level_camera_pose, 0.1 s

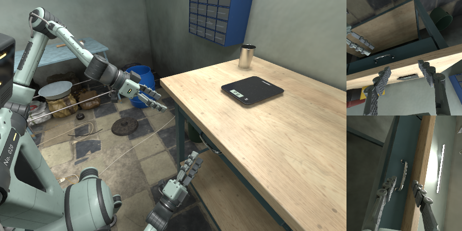R 64 539 397, 59 -38 72, -37 -91 -18, 45. L -69 369 544, 70 68 22, -30 0 95, 78. Camera 562, -3 63 78, 100 4 0
R516635349559462572463409482045 L483592386570568522470500595078

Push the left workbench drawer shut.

R515635348559462571463409482045
